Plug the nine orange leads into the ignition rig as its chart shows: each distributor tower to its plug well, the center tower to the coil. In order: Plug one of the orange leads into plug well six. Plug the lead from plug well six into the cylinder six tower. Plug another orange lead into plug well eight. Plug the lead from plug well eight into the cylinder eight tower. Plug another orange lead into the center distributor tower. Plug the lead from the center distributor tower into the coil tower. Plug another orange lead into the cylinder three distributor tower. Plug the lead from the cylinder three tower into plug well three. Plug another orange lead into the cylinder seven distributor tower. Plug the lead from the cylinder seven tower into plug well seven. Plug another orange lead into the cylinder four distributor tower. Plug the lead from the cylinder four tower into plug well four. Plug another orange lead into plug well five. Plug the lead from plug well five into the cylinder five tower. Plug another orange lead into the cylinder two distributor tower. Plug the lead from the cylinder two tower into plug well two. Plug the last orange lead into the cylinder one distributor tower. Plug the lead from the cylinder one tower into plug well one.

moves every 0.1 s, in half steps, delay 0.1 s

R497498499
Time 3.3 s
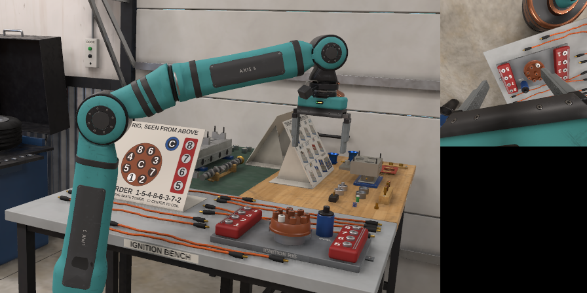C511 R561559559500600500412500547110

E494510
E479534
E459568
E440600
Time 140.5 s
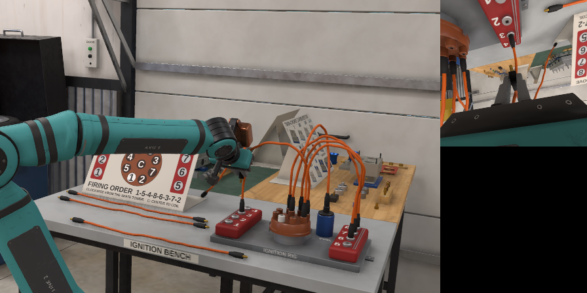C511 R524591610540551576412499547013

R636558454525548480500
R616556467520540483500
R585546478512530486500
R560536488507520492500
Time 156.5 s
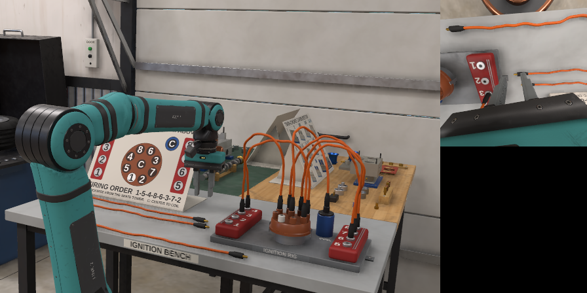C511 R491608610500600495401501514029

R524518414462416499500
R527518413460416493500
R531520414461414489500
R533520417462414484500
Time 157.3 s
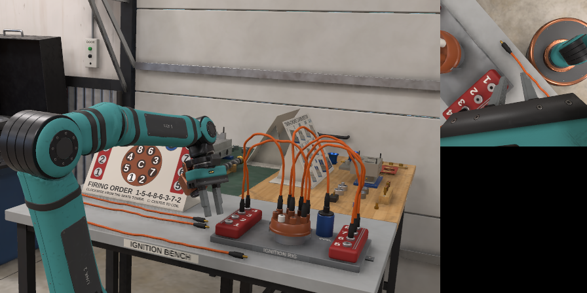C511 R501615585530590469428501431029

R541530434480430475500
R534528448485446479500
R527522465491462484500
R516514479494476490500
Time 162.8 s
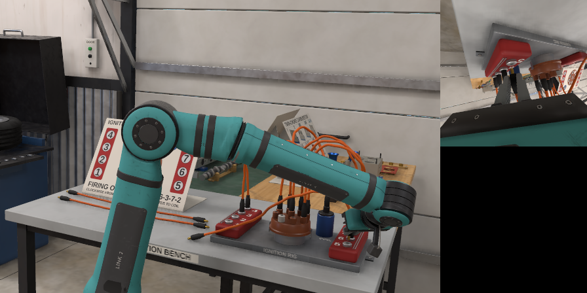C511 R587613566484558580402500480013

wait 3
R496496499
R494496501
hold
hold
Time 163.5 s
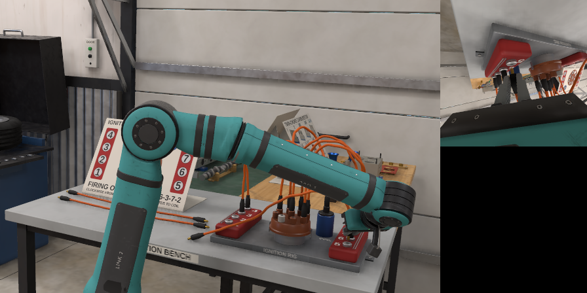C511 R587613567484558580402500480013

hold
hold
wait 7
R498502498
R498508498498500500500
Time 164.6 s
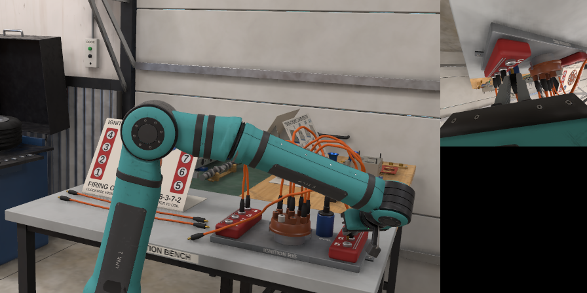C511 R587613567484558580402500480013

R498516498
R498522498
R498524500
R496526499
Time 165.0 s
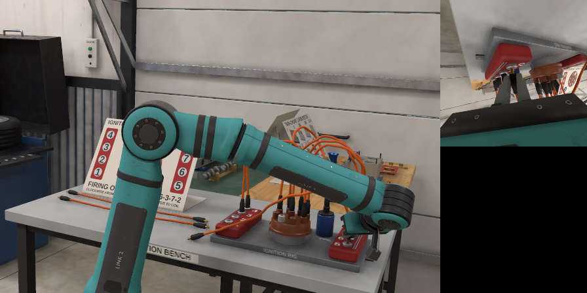C511 R587616567484558580402500480013

R498526498
R498526498
R498522498
R498518498
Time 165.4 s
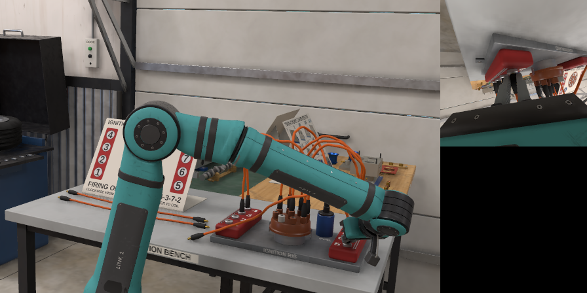C511 R587619567484557581402501480013

hold
hold
R498506500494500501508
R498500500494500499510
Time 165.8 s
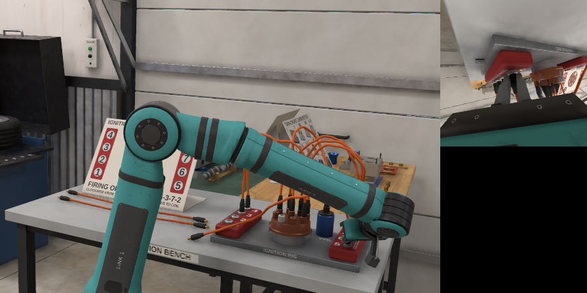C511 R587619567484557581402500480014

R498496502
R496490499
R496482491498502500500
R496476477496504499500
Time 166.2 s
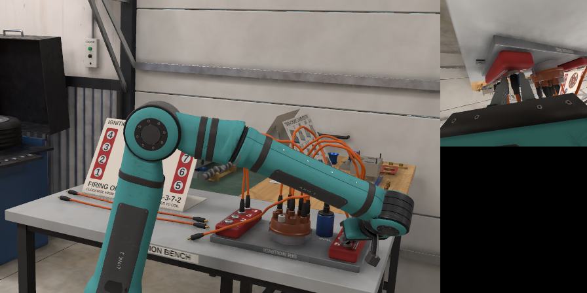C511 R587619566484559580402500480023

R487458461492514498500
R476442446486524497500
R454428441476538498500
R435424444468552499506
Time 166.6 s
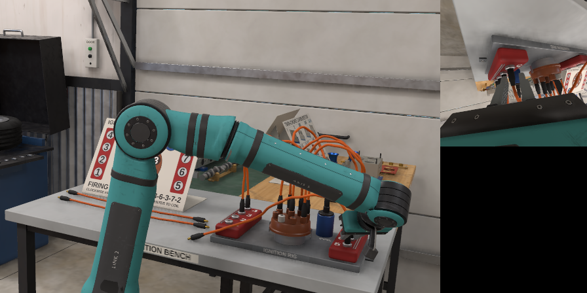C511 R584612560492563577400500490023

R415428460462562502500
R403434475460568505500
R394446494460570506500
R388454506461568510500
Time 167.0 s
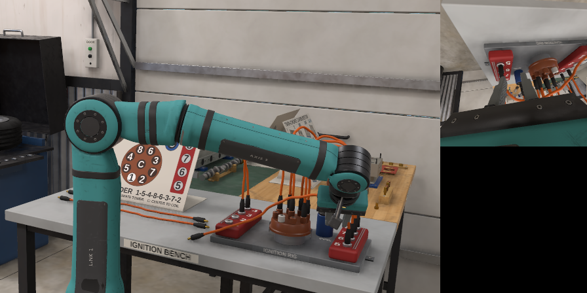C511 R571602555514578561403499524029

R385464520464566511500
R384470527467564514500
R388478534470562516500
R390482540474562519500
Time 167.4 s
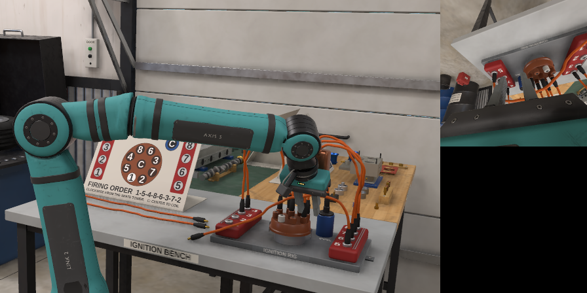C511 R554597559525589539417500555029

R395492548479560519500
R397498553481560518500
R397504560485562516500
R398508563487562518500
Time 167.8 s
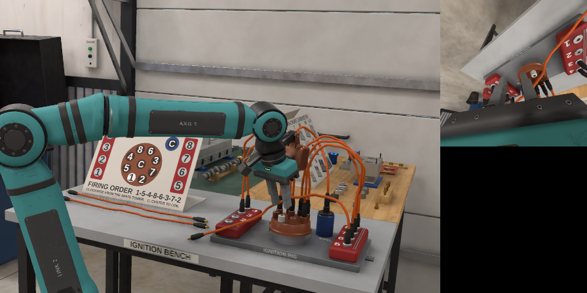C511 R538597567526595520438500579029

R397512566491564518500
R397516569492564519500
R395518572494564519500
R393518575496566520500
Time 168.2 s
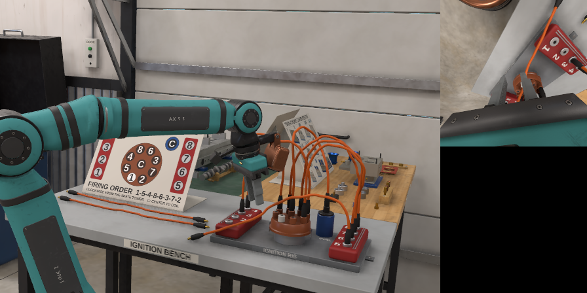C511 R522599577522597507468501595029

R389520578497566522500
R387524581499568522500
R386528583503570523500
R386534583503570522500
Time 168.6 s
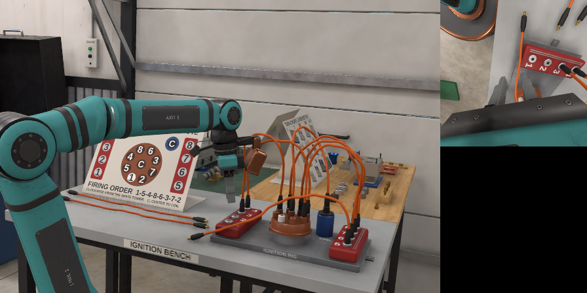C511 R506603590513599499503500600029

R394538577505564520500
R406542570504556520500
R428538554505544515500
R447530538505532511500
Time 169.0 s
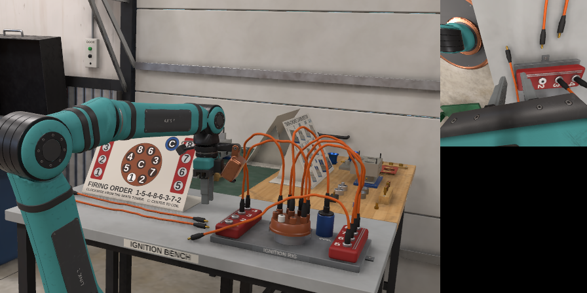C511 R491609601504600499533500594029

R469518521
hold
hold
hold
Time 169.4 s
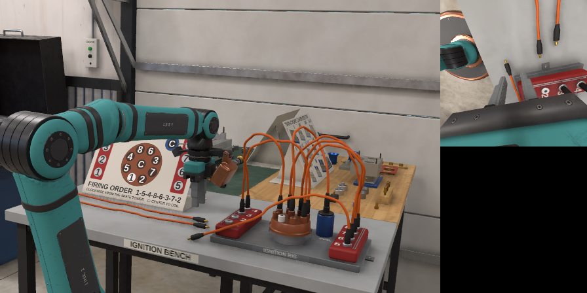C511 R487611604501600500541500591029

R497500499501500502500
hold
hold
R499510494500496500494
R499522487500492500500
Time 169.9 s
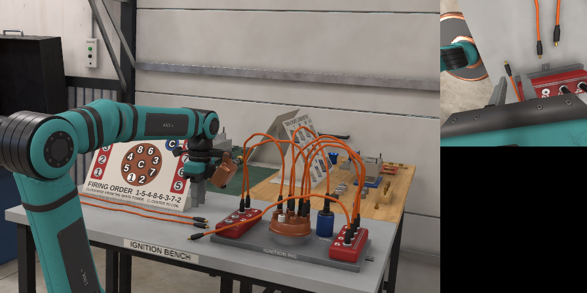C511 R487612604500600500541500591029

R498546477500486500500
R500566470501482502500
R498580468501480502500
R499584475501484502500
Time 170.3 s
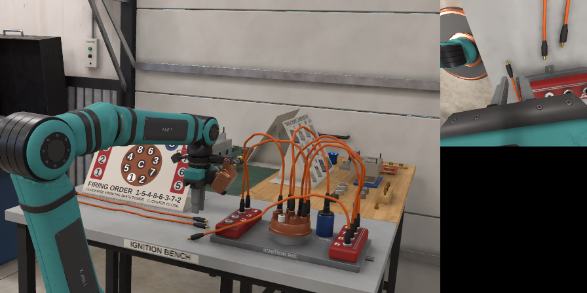C511 R487619601500600500534500594023

R498578484500488500500
R499568490
R498550494
R499532496
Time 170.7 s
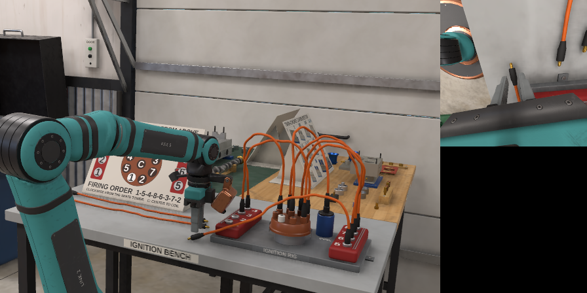C511 R487631598499600500528500596023

R499516498
R499506498
hold
hold
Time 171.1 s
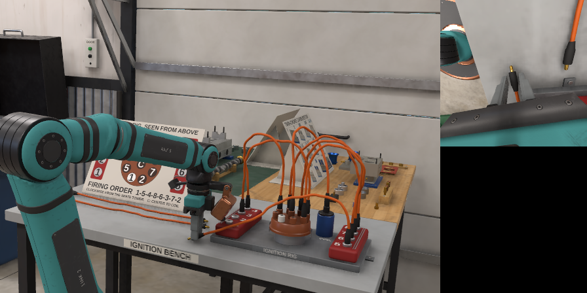C511 R487634598499600500528500596023

R499498498500500500476
hold
hold
hold
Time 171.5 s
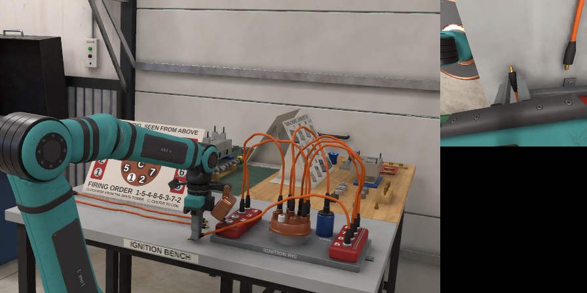C511 R487634598499600500528500596014

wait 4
R499498498
hold
hold
R503486497499500498500
R507470496498498494500
R519444494498492486500
R531420493495486474500
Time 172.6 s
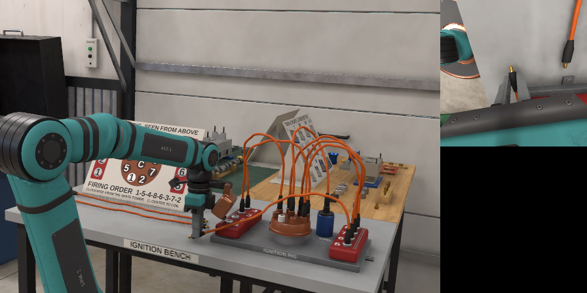C511 R488631598502600499527500596014

R552402492493476460500
R570390492491470449500
R588392490490464441500
R601400488494462434500
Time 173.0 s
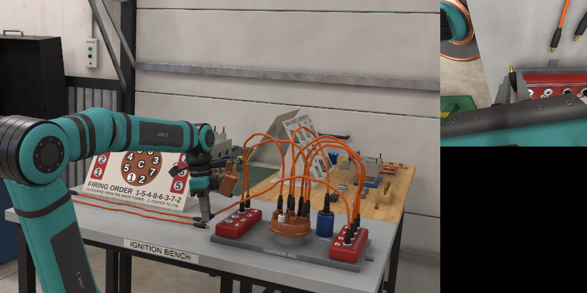C511 R498616597524597497513500599014

R614412489496460428500
R619422488500458426500
R622434490504458424500
R622444491508460426500
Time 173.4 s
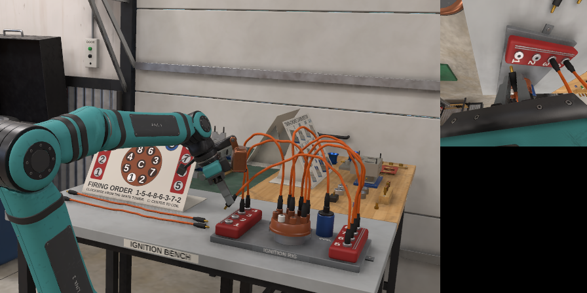C511 R515604595557582505492500600014

R623460494512462427500
R619474498515464431500
R608494501515468440500
R591508505514472450500
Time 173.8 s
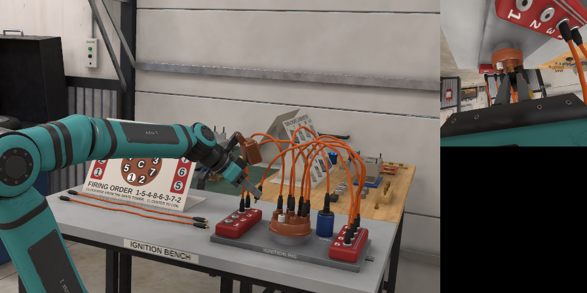C511 R534599595580556522473500596014

R567518504512478464500
R545520504507486477500
R525516502505492487500
R513510500502496494500
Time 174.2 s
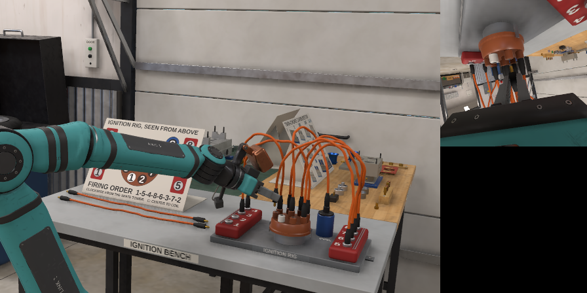C511 R543601596585542532464500593014

hold
R501502498
hold
hold
R498504499
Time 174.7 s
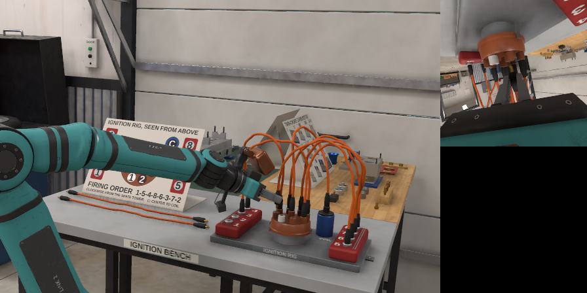C511 R544602596585541533464500593014

R498508499
R499516497
R501522498
R501526498
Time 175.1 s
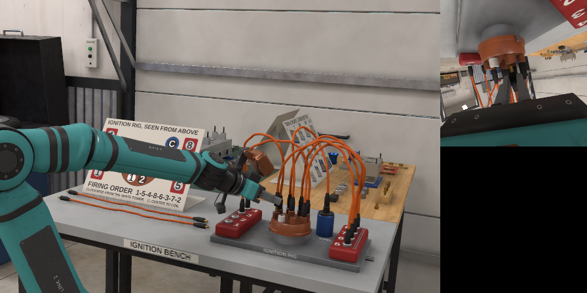C511 R543604596585541533464500593014

R500526500
R501526498
R501526498
R501524498
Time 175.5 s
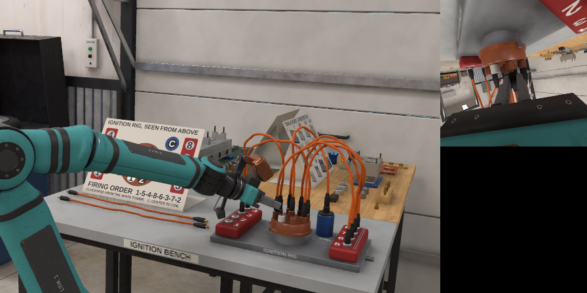C511 R543607596586539534463500593014

hold
hold
hold
hold
